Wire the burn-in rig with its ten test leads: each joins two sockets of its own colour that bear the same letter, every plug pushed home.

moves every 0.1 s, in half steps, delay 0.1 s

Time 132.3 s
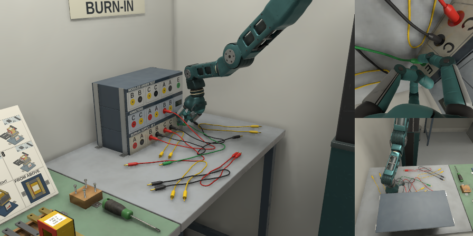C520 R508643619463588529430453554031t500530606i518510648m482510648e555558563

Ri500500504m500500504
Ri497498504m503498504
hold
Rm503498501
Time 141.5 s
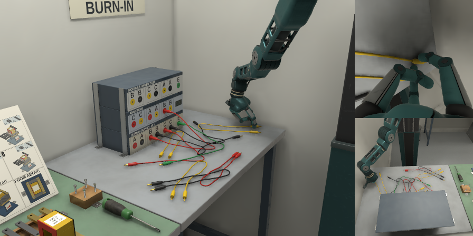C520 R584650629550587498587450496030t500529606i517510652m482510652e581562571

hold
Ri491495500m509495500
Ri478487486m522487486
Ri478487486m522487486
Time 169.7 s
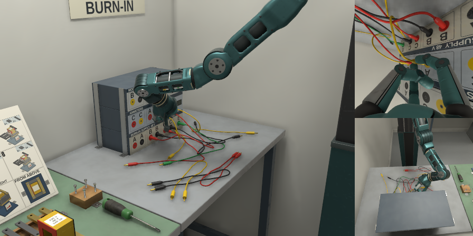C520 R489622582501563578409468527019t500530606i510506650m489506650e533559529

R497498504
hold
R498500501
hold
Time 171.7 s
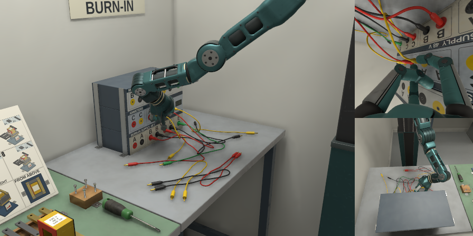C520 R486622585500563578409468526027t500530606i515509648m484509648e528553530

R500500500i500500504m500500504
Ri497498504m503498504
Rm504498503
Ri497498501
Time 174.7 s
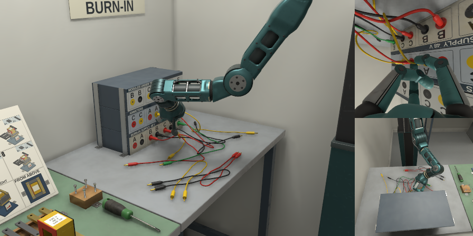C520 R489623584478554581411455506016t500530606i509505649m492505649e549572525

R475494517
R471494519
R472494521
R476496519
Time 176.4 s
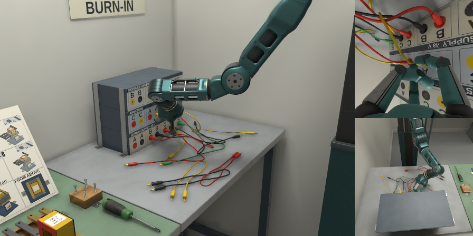C520 R487623585478554581411455506020t500529606i511506647m489506647e547570525

Ri510506500m490506500
R502500499i503502503m497502503
Ri498499504m502499504
Ri495497504m504498504
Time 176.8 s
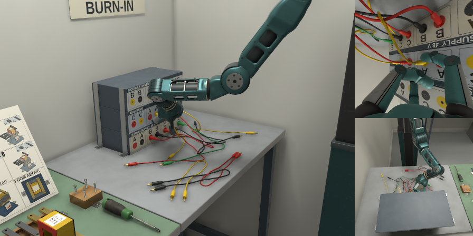C520 R487623585478554581411455506036t500530606i521512649m479512649e547570525

Ri497498503
hold
Rm501499501
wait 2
R506484477501500502500
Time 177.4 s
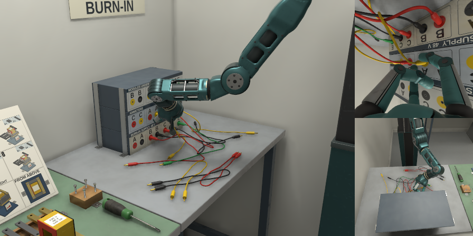C520 R487623585478554581411455506030t500530606i518510653m483510652e547570525

R514468462501502506500
R529464483498506510500i499500500
R543466519493510513500
R552480550485514514500
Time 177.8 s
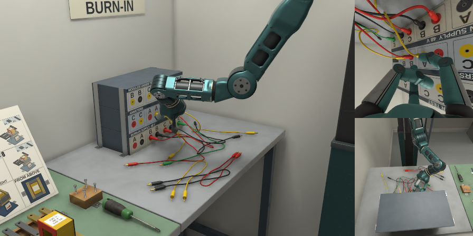C520 R491618581478554581413451508030t500530606i518510653m483510653e553574523

R557494570481516516500
R562498579479520517500
R564498578478520518500
R563498576477522521500
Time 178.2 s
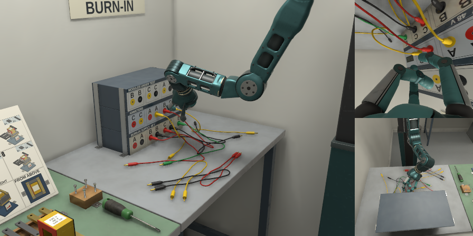C520 R503615594480562576422443526030t500530606i517510653m483510653e561577529

R564500573477522521500
R563498576478522522500
R563500576479522524500
R563506576480520523500
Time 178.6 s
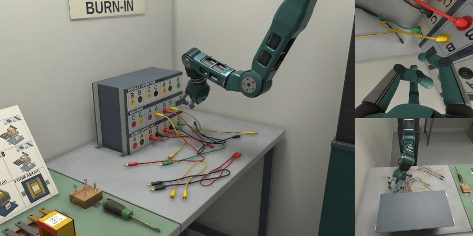C520 R517615611481572567437438548029t500529606i517510653m483510653e566576538

R561514572482518522500
R552534563483518520500
R541556551482516518500
R526570529485514514500
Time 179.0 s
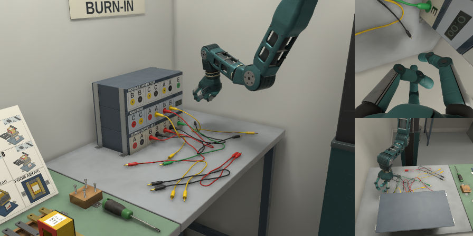C520 R530619626477577559456438565030t500530606i517510653m483510653e570574548

R511570513488510508500
R501544502493506504500
R499512498
hold
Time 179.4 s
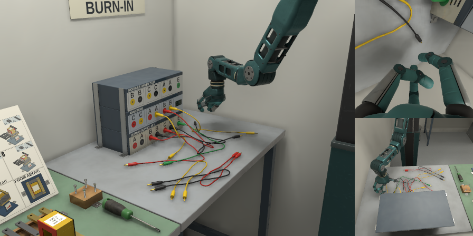C520 R533633630476581554466441574029t500529606i517510653m483510653e572572554

hold
hold
R504500498 B502500500
R508500494 B505500500
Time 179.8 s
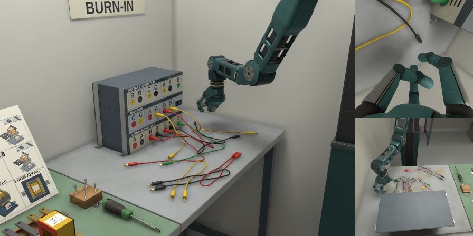C520 R533633630476581554467441574030t500530606i517510653m483510653e572572554

R513502491 B508500500
R515502490 B511500500
R518502487 B513500500
R520500486 B513500500
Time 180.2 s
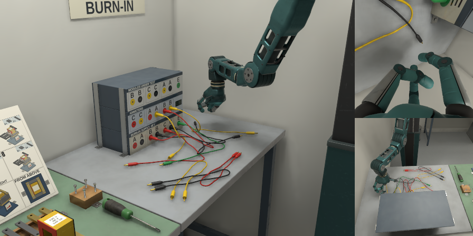C520 R534633630476581554467441574029t500530606i517510653m483510653e571573553

R521500485 B513500500
R521498487 B512500500
R517500489 B510500500
R512500492 B507500500
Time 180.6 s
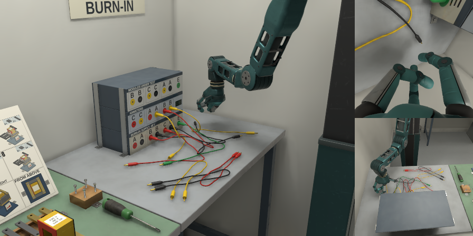C520 R533633630476581554466441574029t500530606i517510653m483510653e569576552

hold
hold
hold
hold
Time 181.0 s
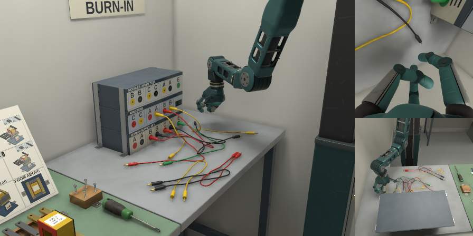C520 R533633630476581554466441574030t500530606i517510653m483510653e569577552

hold
hold
R479506513500504500500
R459514525500510500500
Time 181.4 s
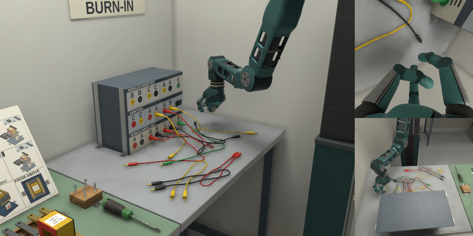C520 R533633630476581554467441574029t500529606i517510653m483510653e569577552

R447528533500520500500
R445542534500524500500
R460544522500518500500
R479538511500510500500
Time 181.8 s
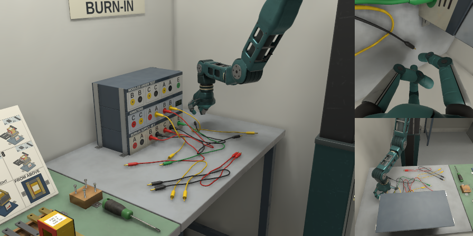C520 R523639637483581556476441577030t500530606i517510653m483510653e561570561

R493522504
hold
hold
hold
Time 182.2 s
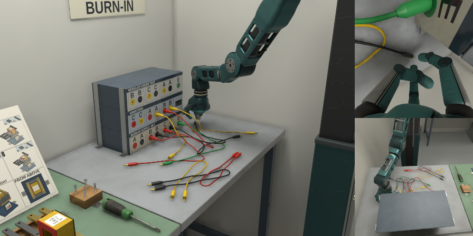C520 R520644638486581557480441578029t500529606i517510653m483510653e557567565

R504518487498498501500
R509532473
R507530479
R503518492
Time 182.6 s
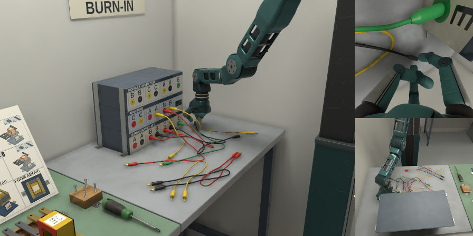C520 R521648635485581556479442579030t500530606i517510653m483510653e558568563

R500510500
hold
R498502501
hold
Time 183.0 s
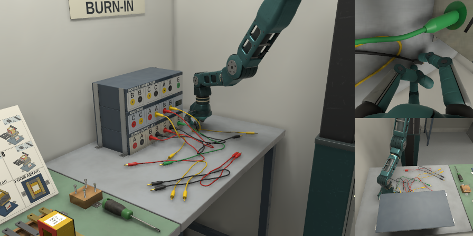C520 R522650634485581557479442578029t500529606i517510653m483510653e558568563

hold
hold
hold
R500498500
hold
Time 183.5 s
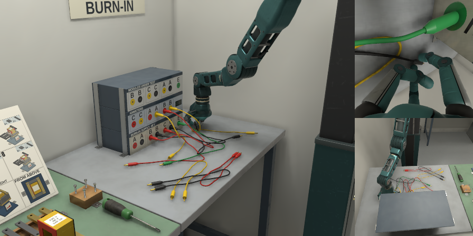C520 R522650634485581557479442578029t500529606i517510653m483510653e558568563

hold
hold
Ri481489492m518490493
Ri478487486m522487486
Ri479488485m522488485
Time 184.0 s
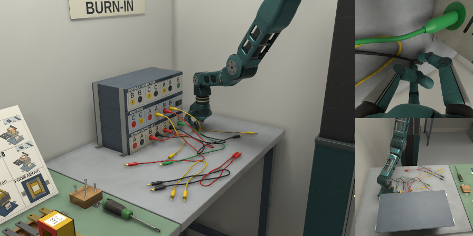C520 R522650634485581556479442578023t500530606i513507651m487508652e558568563

Ri479488484m521488484
Rm521488485
hold
Ri484491487m517490488
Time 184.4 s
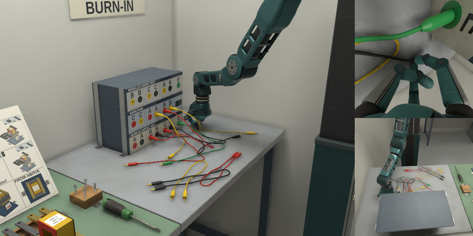C520 R521649635484580557480441578014t500529606i506504647m492505648e558568563

Ri484491487m517490488
hold
Ri484491487
hold
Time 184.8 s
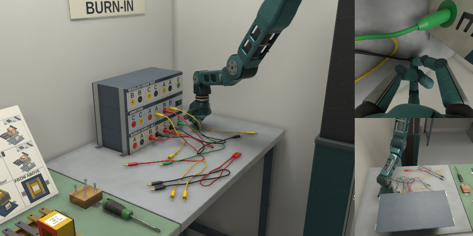C520 R521648635484580558480440578012t500530606i505503646m493504648e558568563

hold
hold
Ri494496495m509495496
Ri512507502m495503503
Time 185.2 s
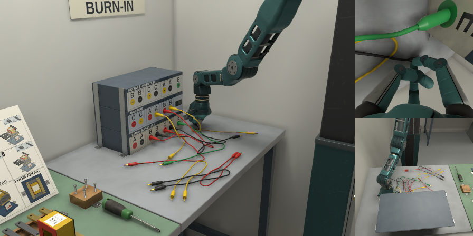C520 R521648635484580557480441578012t500530606i504502645m493504648e558568563

Ri514508502m492505503
Ri516509504m489506504
Ri512507505m489507504
Ri503502504m495503502
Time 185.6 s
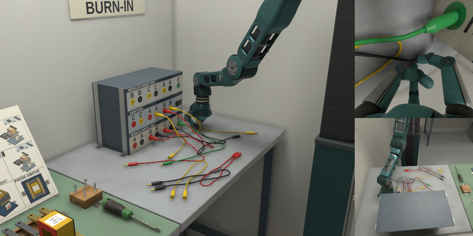C520 R522650634485581556479442578027t500529606i517510647m486508651e558569563

Ri497499503m500500499
Rm502499499
Ri496498501
Rm501499500
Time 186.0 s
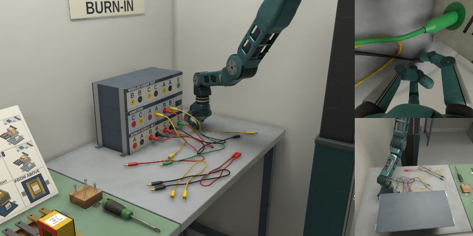C520 R522650634485581556479442578032t500530606i519511652m482511652e558568563

hold
hold
hold
hold
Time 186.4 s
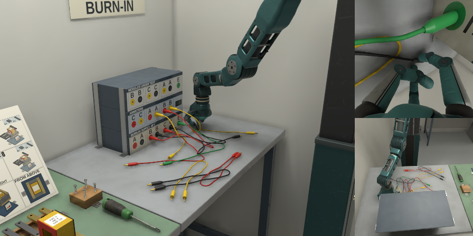C520 R522650635485581556479442578030t500530606i517510652m483510652e558568563

hold
hold
R499502498500484500500
R498502496500472500500
